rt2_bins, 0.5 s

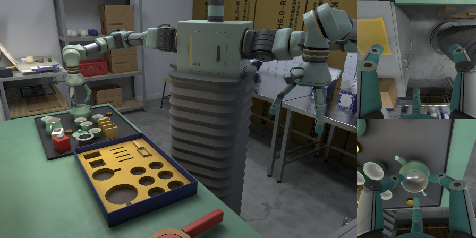R 195 -665 997, 0 0 -100, -91 -41 0, 62, tips 0 -39 147, 34 20 147, -34 19 146. L 376 403 1181, 0 0 -100, 0 -100 0, 142, tips 0 82 147, 71 -41 147, -71 -41 147. Base. Camera 1157 428 1456, -82 -43 -38, -47 88 0

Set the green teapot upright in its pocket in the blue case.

0 128 131 124 128 128 130 70 128 118 128 137 133 128 118 134 128 128 128 128 128 128 128 0 128 128 128 128 128 128 128 128 128 128 128 128
